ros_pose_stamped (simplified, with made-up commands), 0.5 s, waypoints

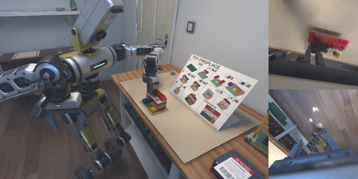R 289 -321 223, 0 0 -100, -77 -64 0, 73. L 312 202 99, 0 0 -100, 88 -47 0, 15. Base. Camera 673 -489 588, -49 70 -52, 82 57 1
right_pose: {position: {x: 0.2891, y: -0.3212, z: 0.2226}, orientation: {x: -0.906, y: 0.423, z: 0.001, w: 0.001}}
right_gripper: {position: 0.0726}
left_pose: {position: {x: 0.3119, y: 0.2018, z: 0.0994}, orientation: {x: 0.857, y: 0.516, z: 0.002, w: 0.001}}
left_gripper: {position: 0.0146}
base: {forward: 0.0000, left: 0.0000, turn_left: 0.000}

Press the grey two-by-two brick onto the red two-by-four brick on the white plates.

right_pose: {position: {x: 0.2905, y: -0.3203, z: 0.2230}, orientation: {x: -0.907, y: 0.420, z: -0.002, w: 0.000}}
left_pose: {position: {x: 0.3119, y: 0.2018, z: 0.0994}, orientation: {x: 0.856, y: 0.516, z: -0.001, w: 0.002}}
left_gripper: {position: 0.0246}
base: {forward: 0.0000, left: 0.0001, turn_left: 0.001}
